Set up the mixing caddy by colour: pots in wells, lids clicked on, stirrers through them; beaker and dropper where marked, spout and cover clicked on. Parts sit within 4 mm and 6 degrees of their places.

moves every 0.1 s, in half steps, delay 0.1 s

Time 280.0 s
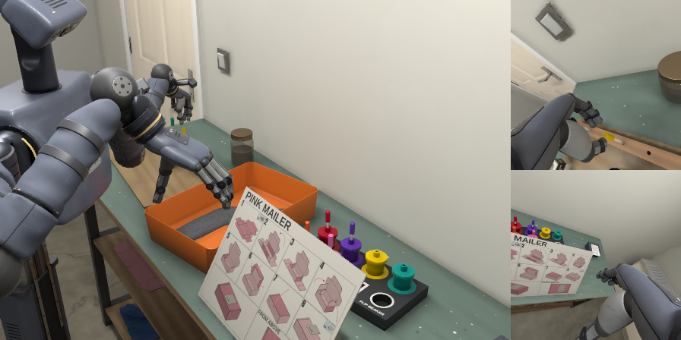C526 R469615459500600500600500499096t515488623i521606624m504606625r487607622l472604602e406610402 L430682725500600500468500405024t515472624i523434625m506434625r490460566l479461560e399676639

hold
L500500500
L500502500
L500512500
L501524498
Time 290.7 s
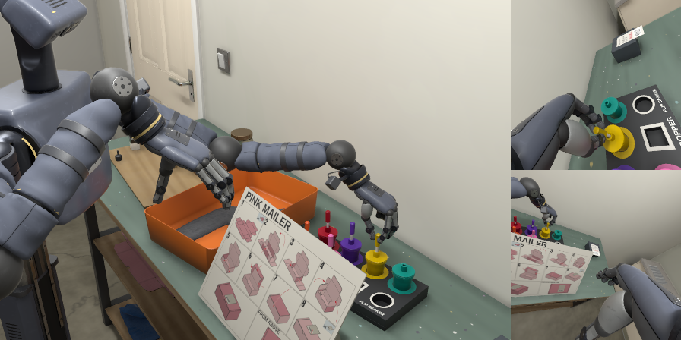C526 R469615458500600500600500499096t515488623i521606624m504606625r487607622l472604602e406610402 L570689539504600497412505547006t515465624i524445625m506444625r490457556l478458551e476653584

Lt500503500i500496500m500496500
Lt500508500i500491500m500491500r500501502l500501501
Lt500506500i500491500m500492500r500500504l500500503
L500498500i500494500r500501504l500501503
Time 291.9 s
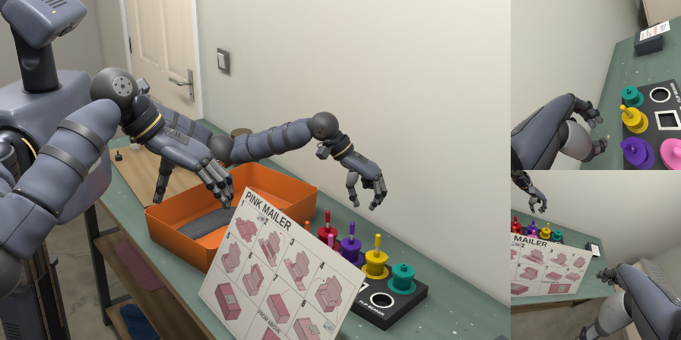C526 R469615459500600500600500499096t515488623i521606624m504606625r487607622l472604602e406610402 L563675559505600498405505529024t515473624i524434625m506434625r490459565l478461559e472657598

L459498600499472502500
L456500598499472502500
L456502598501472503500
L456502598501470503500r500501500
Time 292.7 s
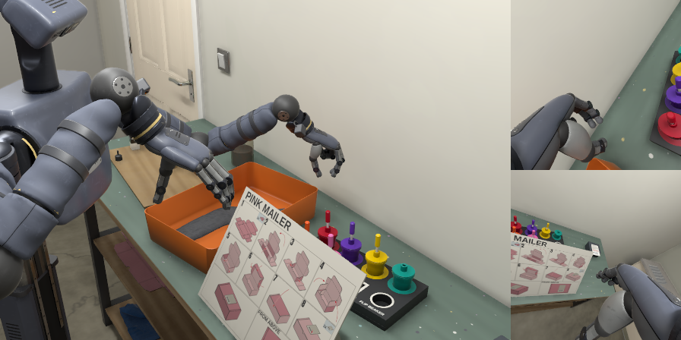C526 R469615458500600500600500499096t515488623i521606624m504606625r487607622l472604602e406610402 L544675602504600500401504486024t515473624i524434625m506434625r490460566l479461560e454666625

L448500595499468502500
L447500593501468503500
L447500593502468501500
L445500592502468501500
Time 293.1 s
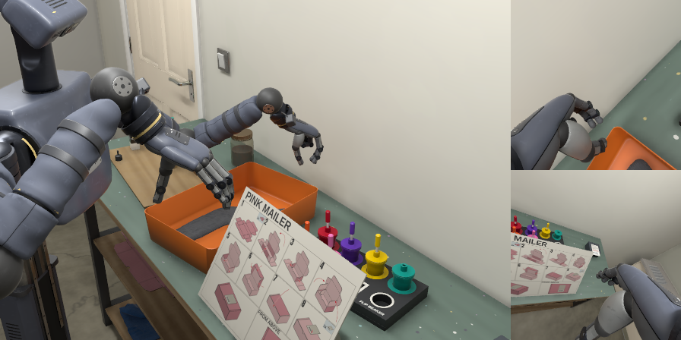C526 R469615459500600500600500499096t515488623i521606624m504606625r487607622l472604602e406610402 L532675623503600500407503463024t515473624i524434625m506434625r490460566l479461560e443667635

L444500589499468502500
L444500591499466502500
L442502590501466503500
L441502588501466503500
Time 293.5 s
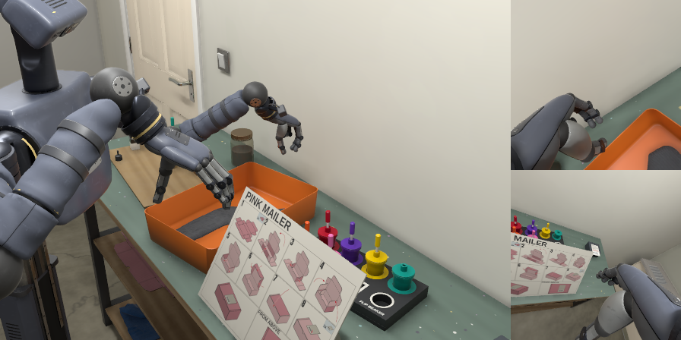C526 R469615459500600500600500499096t515488623i521606624m504606625r487607622l472604602e406610402 L520675643503600501420503441024t515473624i524434625m506434625r490460566l479461560e432668641

L439500587501468503500
L439500587500468500500
L437500586500466500500
L435500585501466503500
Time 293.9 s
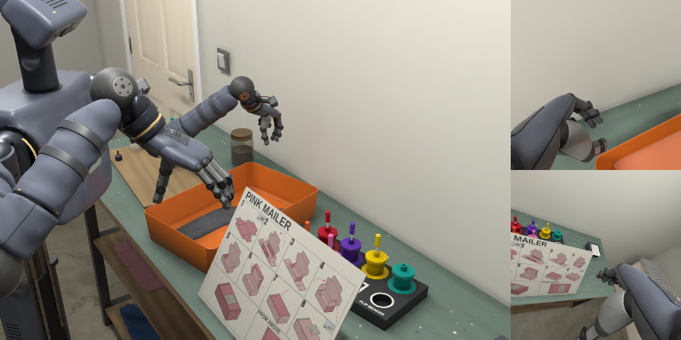C526 R469615458500600500600500499096t515488623i521606624m504606625r487607622l472604602e406610402 L506675662503600501437502423024t515473624i524434625m506434625r490460566l479461560e422669644

L433502585501466503500
L433502585499466502500
L432500582499468502500e470498509
L432500582502468501500e470496509
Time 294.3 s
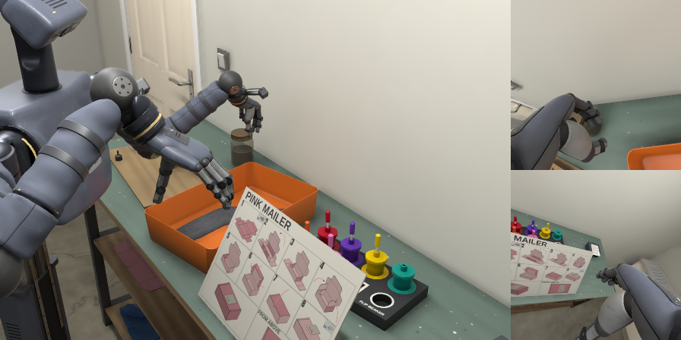C526 R469615458500600500600500499096t515488623i521606624m504606625r487607622l472604602e406610402 L492675681501600501458501409024t515473624i524434625m506434625r490460566l479461560e415671644

L430500581502468501500e473496506
L429500579499468502500e478496506
L428500578499468502500
L428500578502468501500
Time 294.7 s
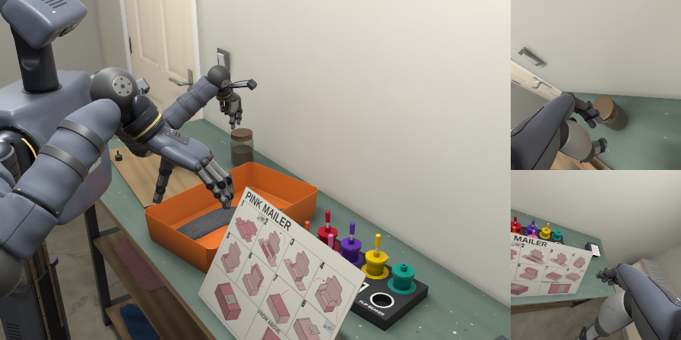C526 R469615459500600500600500499096t515488623i521606624m504606625r487607622l472604602e406610402 L476675698501600500481501402024t515473624i524434625m506434625r490460566l479461560e409670646

L426500577502468501500
L424500576499468502500
L424500576499470502500e485484515
L423502574502472501500e483484514
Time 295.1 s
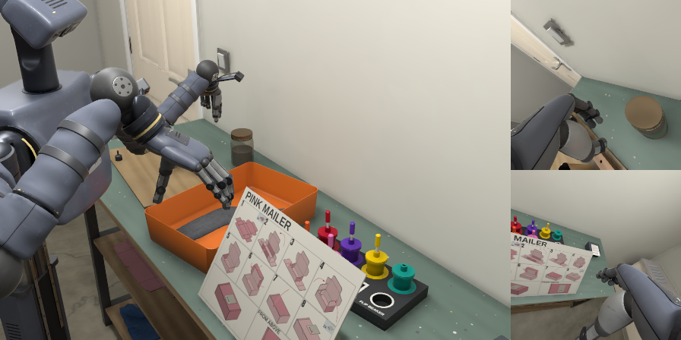C526 R469615458500600500600500499096t515488623i521606624m504606625r487607622l472604602e406610402 L459675715500600500505500400024t515473624i524434625m506434625r490460566l479461560e406668647

L421502573502472501500e487484514
L422504571500472500500e491482516
L422504571500472500500e492478518
L420504570502472501500
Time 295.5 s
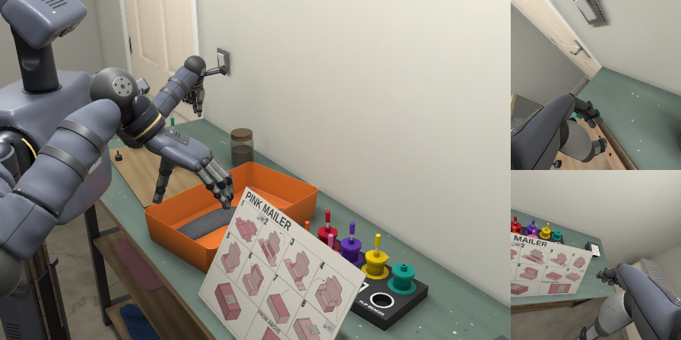C526 R469615459500600500600500499096t515488623i521606624m504606625r487607622l472604602e406610402 L442676731500600500526500404024t515473624i524434625m506434625r490460566l479461560e403665651

L419508568502474501500
L420510566502476501500
L429514559501478503500
L440516548502482501500
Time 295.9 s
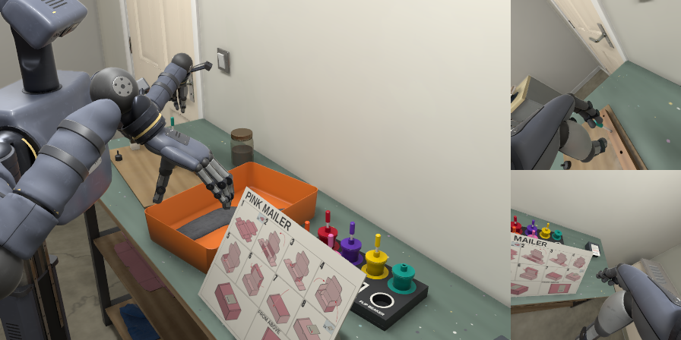C526 R469615459500600500600500499096t515488623i521606624m504606625r487607622l472604602e406610402 L424678745500600500544499410024t515473624i524434625m506434625r490460566l479461560e402659655

L457520534502486501500
L473522521502490501500
L487516510
hold
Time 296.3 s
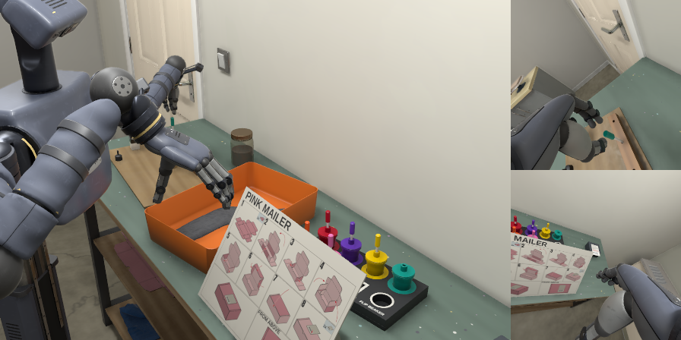C526 R469615459500600500600500499096t515488623i521606624m504606625r487607622l472604602e406610402 L416682752500600500553500415024t515473624i524434625m506434625r490460566l479461560e402655657

L500500500500500500500
hold
hold
L501510498
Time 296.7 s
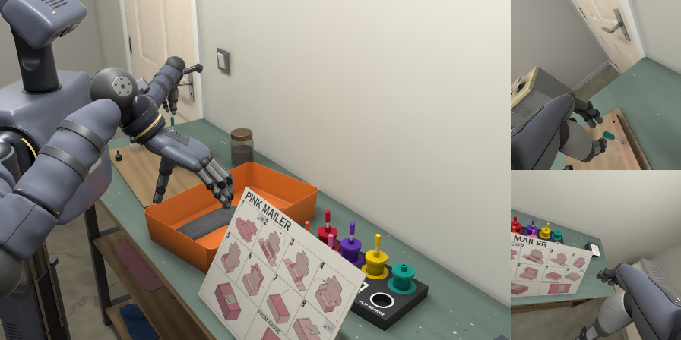C526 R469615458500600500600500499096t515488623i521606624m504606625r487607622l472604602e406610402 L416682752500600500553500415024t515473624i524434625m506434625r490460566l479461560e402655658

L503524499
L502532501
L500532500t500497500i500502500m500503500
L498528499t500495500i500505500m500505500
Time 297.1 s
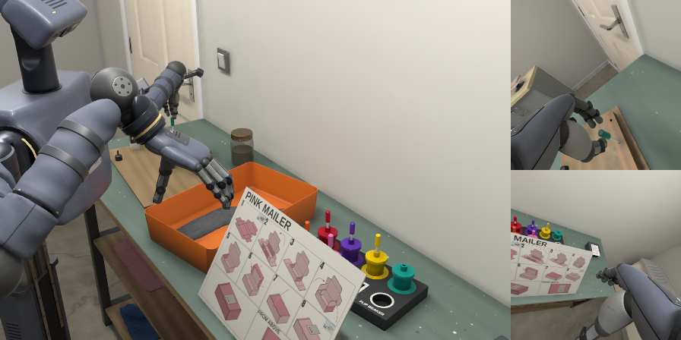C526 R469615459500600500600500499096t515488623i521606624m504606625r487607622l472604602e406610402 L416688752500600500553500415024t515473624i524434625m506434625r490460566l479461560e402656657

L498520499
L500510500t500496500i500505500m500505500
Lt500496500i500505500m500505500
Lt500496500i500505500m500505500
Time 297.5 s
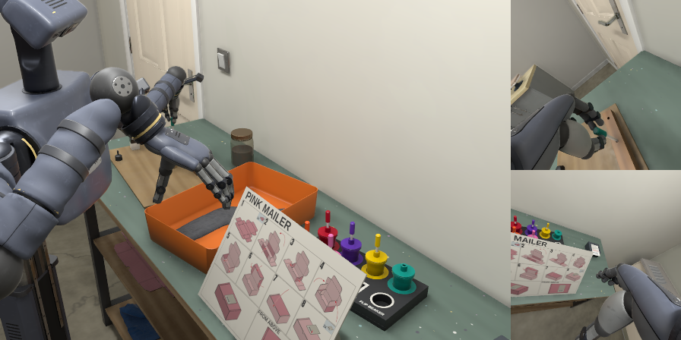C526 R469615459500600500600500499096t515488623i521606624m504606625r487607622l472604602e406610402 L416691752500600500553500415013t515467624i524440625m506440625r490460566l479461560e402658656

Lt500496500i500505500m500505500
Li500505500m500505500
Lt500501500i500506500m500500499
Lt500496499i499501499m500502499
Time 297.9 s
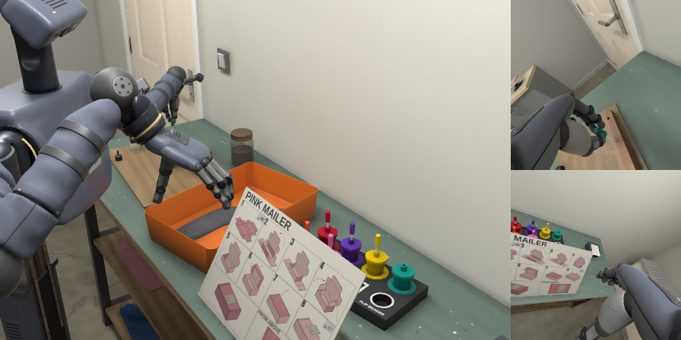C526 R469615459500600500600500499096t515488623i521606624m504606625r487607622l472604602e406610402 L416691752500600500553500415006t515466625i524445626m506444626r490460566l479461560e402658656

Lt501491498i499502499m500503498r500500499l500500499
Lt501488496m500505498r500500497l500500497
Lt501490497i499503499
Lt501492497i499504498r500500497
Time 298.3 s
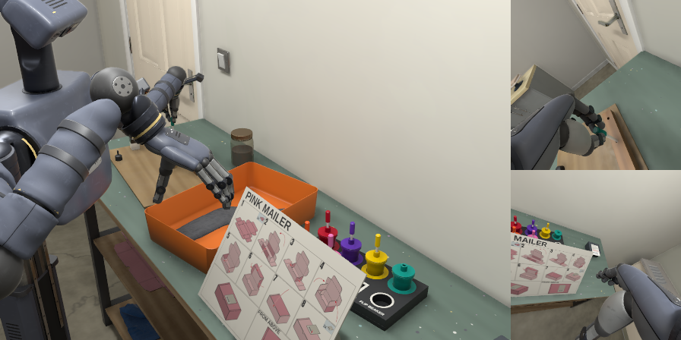C526 R469615459500600500600500499096t515488623i521606624m504606625r487607622l472604602e406610402 L416691752500600500553500415004t515464624i524445626m506443626r490460564l479461558e402658656

Lt500493498r500500497l501499498
Ll501499498
L499500497t500492498i499503499r500500497l501499498
Lr500500497l500500498
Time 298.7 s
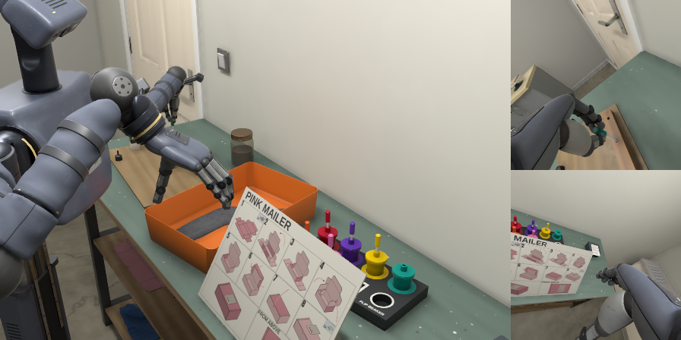C526 R469615459500600500600500499096t515488623i521606624m504606625r487607622l472604602e406610402 L416691752500600500553500415004t515464624i524446625m506443625r490460561l479460555e402658656

hold
Lr500499498l500500498
hold
L500490500
L500466500r499499499l500499499
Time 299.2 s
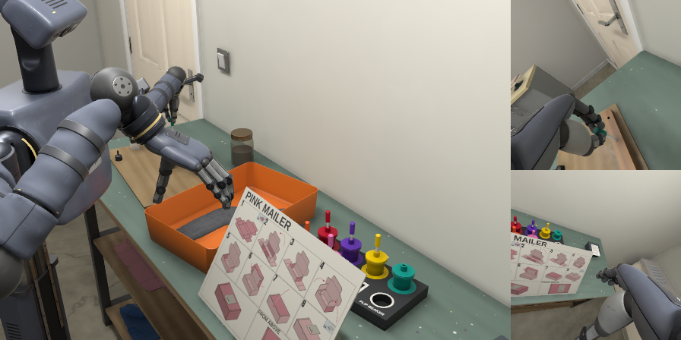C526 R469615459500600500600500499096t515488623i521606624m504606625r487607622l472604602e406610402 L416691752500600500553500415004t515464625i524445625m506443626r490459558l479460553e402658656

L502440496500502500500e491482511
L510418487500510500500
L521412472499520502500r500498499
L541426450500530500500
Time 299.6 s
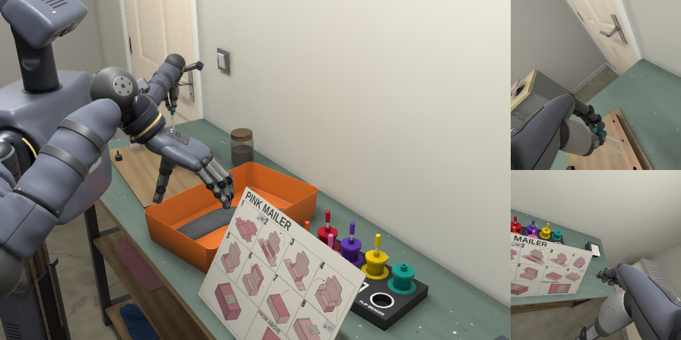C526 R469615459500600500600500499096t515488623i521606624m504606625r487607622l472604602e406610402 L418677750500600500548500412004t515464625i524445625m506443626r490459557l478459552e401655657

L555444432500536500500t500490497i499504499m500506498l500500499
L563458425498536499500t500489496i499505498m500506497
L565470424497538501500m500507497
L565478425498538499500t500489496e493518486
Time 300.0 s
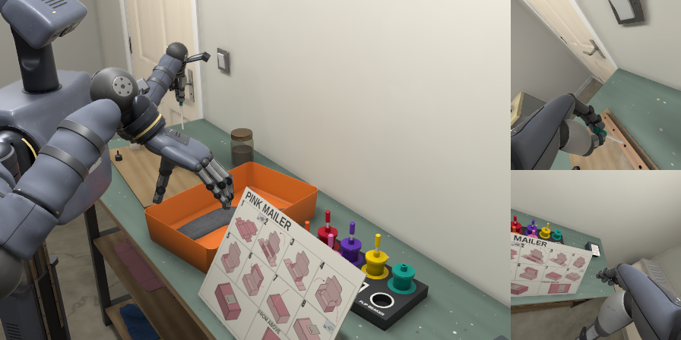C526 R469615458500600500600500499096t515488623i521606624m504606625r487607622l472604602e406610402 L430665736500600501524501403004t515464624i524446625m506443626r490457556l478459551e399659654

L562480426498538499500
L559482427498538499500
L561486428498538499500
L560488430498538499500
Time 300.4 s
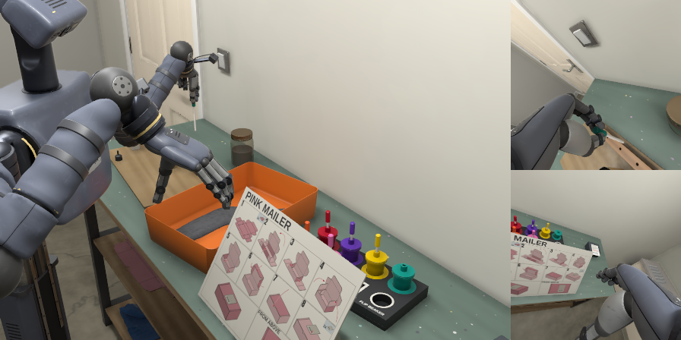C526 R469615459500600500600500499096t515488623i521606624m504606625r487607622l472604602e406610402 L443661720500600501495501400004t515464624i524446625m507444626r490457556l478459551e398663651

L560490432498538499500
L557492433498538499500
L557492433498538499500e505504498
L557490433498538499500
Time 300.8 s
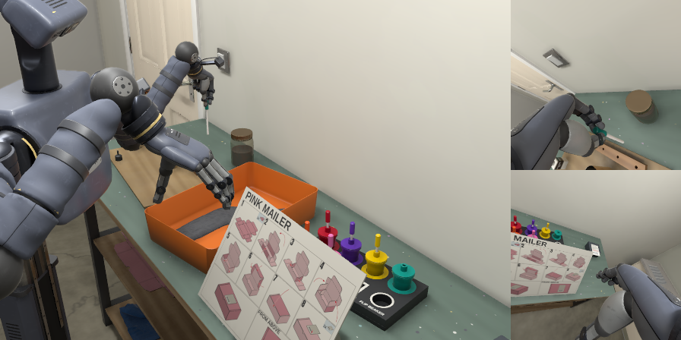C526 R469615459500600500600500499096t515488623i521606624m504606625r487607622l472604602e406610402 L456659705500600500467500406004t515464624i524446625m507444626r490457556l478459551e400666650

L556490435498538499500
L556492435498538499500
L556494435500538500500
L556494435500538500500
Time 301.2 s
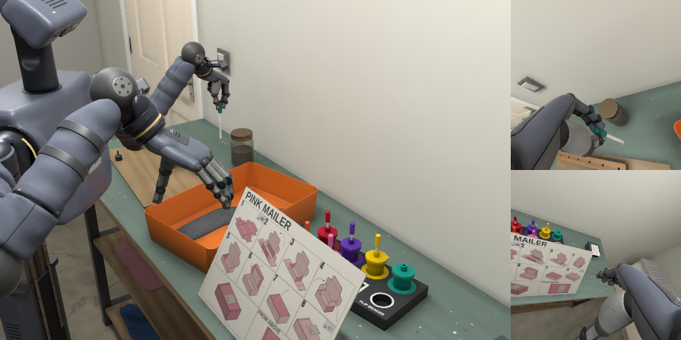C526 R469615458500600500600500499096t515488623i521606624m504606625r487607622l472604602e406610402 L468657690499600500442500419004t515464624i524446625m507444626r490457556l478459551e402666650

L554494436498538499500t499490497i500502499m499506497
L554494436498538499500t500489497i499503499m499507497e509488510
L554496436499538497500e498474521
L554496434498538499500e505476519
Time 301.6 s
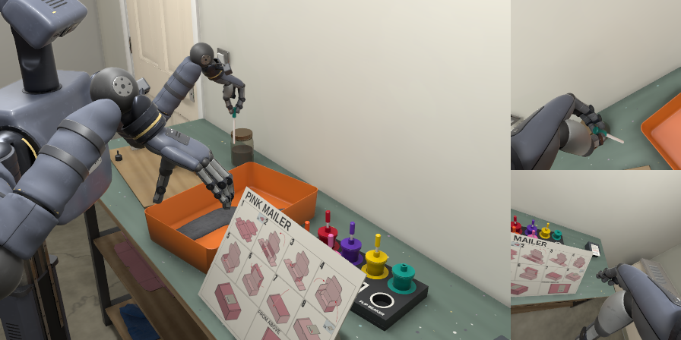C526 R469615458500600500600500499096t515488623i521606624m504606625r487607622l472604602e406610402 L480656676499600501421500439004t515464624i524446625m506443626r490457556l478459551e406664651

L554496434498536499500
L556496435501536498500
L559498434501538498500
L559496434498538499500
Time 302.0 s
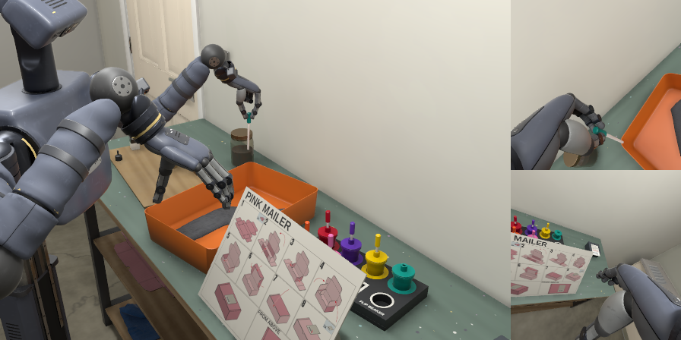C526 R469615459500600500600500499096t515488623i521606624m504606625r487607622l472604602e406610402 L493655662500600501407500463004t515463624i523445625m506443626r490457556l478459551e409660654

L557496433498538499500
L558496431498538499500
L559498429498536499500
L561498428498536499500
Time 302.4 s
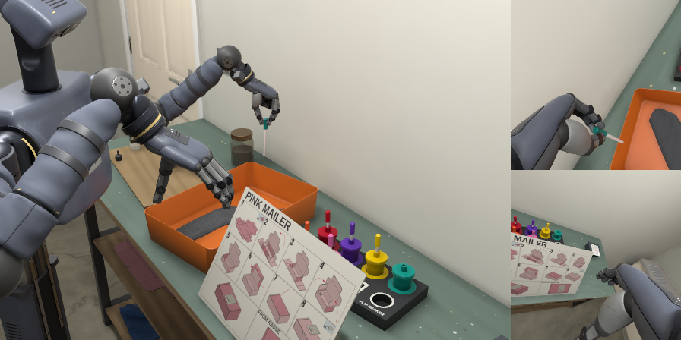C526 R469615459500600500600500499096t515488623i521606624m504606625r487607622l472604602e406610402 L505654647499600500400499492004t515463624i523445625m506443626r490457556l478459551e417654657

L565498425499538497500e550462506
L565496424499538497500e555456504
L565496424499538497500e558448503
L565498425499536497500e561452496
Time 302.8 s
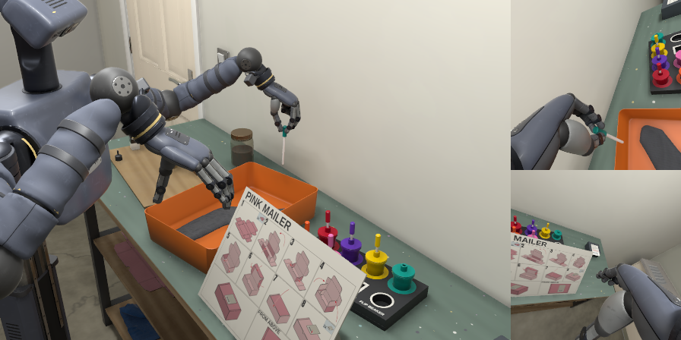C526 R469615459500600500600500499096t515488623i521606624m504606625r487607622l472604602e406610402 L519654630499600501402499520004t515463624i523445625m506443626r490457556l478459551e428645659

L561500428498532499500e568476479
L556498435498528499500t499489496e570504463
L551498441499524497500
L539498454499518497500
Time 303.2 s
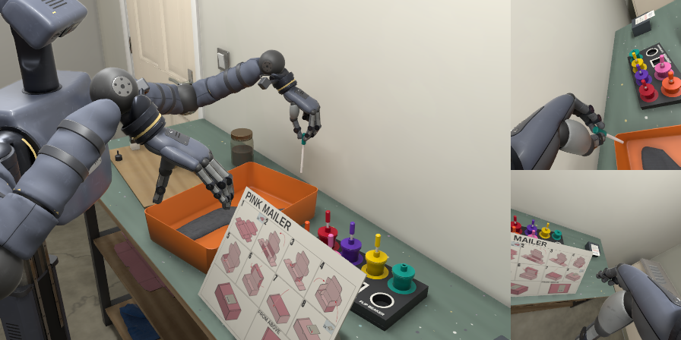C526 R469615459500600500600500499096t515488623i521606624m504606625r487607622l472604602e406610402 L532654615499600500409499542004t515463624i523445625m506443626r490457556l478459551e443639655

L527498468501512498500
L511498485
L502498496
L499500502498500499500
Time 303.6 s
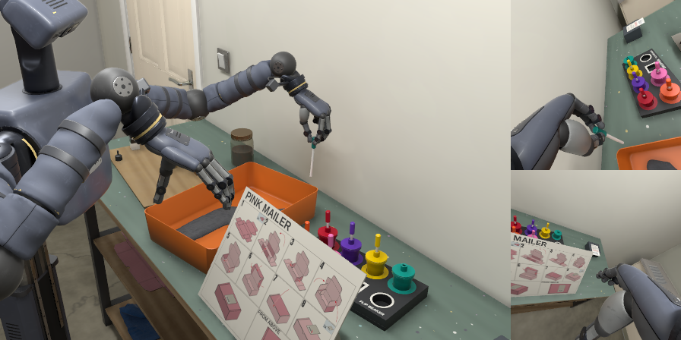C526 R469615458500600500600500499096t515488623i521606624m504606625r487607622l472604602e406610402 L537654610500600501413499549004t515463624i523445625m506443626r490457556l478459551e451641648

L500500500
B500500499
B500500488
B500500470
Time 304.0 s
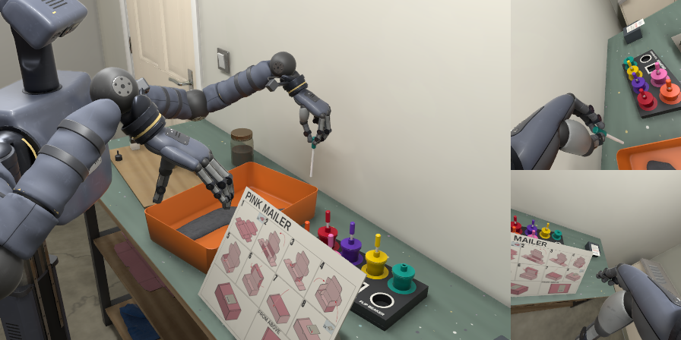C526 R469615458500600500600500499096t515488623i521606624m504606625r487607622l472604602e406610402 L537654609500600500413500549004t515463624i523445625m506443626r490457556l478459551e451641648

R497500497 B500500453
L499498493 B500500445
B500500445
R499500497 B500500454
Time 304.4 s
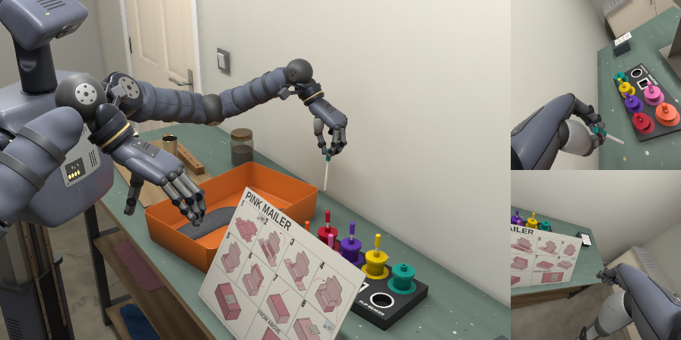C526 R457615445500600500599500485096t515488623i521606624m504606625r487607622l472604602e389610399 L545654585500600500421500561004t515463624i523445625m506443626r490457556l478459551e464641638

B500500471
hold
R503498508 L501500509
hold
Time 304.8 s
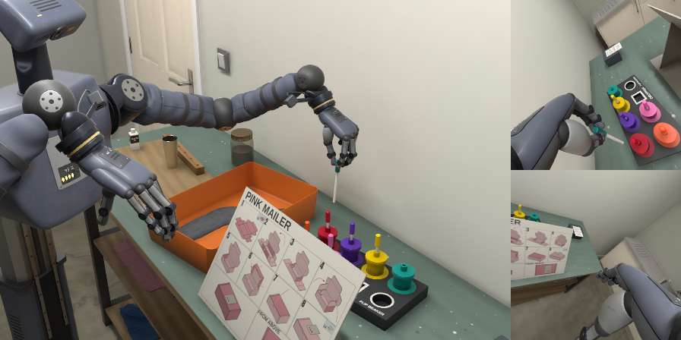C526 R450615439500600500597500477096t515488623i521606624m504606625r487607622l472604602e375610398 L548654572500600500425500567004t515463624i523445625m506443626r490457556l478459551e473641628

hold
hold
hold
hold
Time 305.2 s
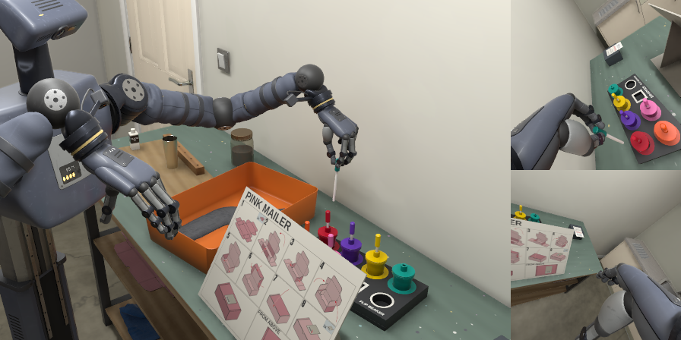C526 R450615439500600500597500478096t515488623i521606624m504606625r487607622l472604602e376610398 L548654573500600500425500566004t515463624i523445625m506443626r490457556l478459551e473641629

hold
L513494484500496500500
L527488463500490500500
L542488442498484499500
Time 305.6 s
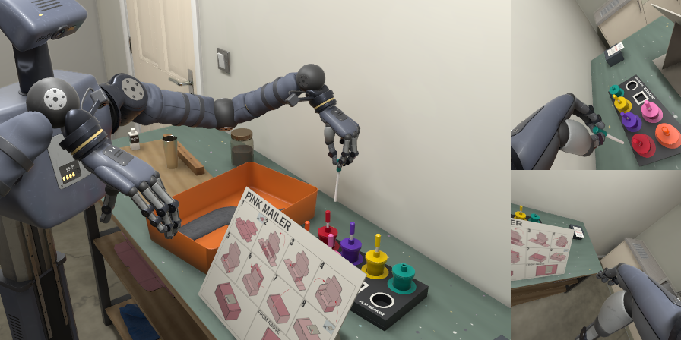C526 R450615440500600500597500478096t515488623i521606624m504606625r487607622l472604602e376610398 L550653571500600500424500565004t515463624i523445625m506443626r490457556l478459551e474641628

L553492427499480497500
L559494419499476497500
L560496417499474497500
L560498417499472497500
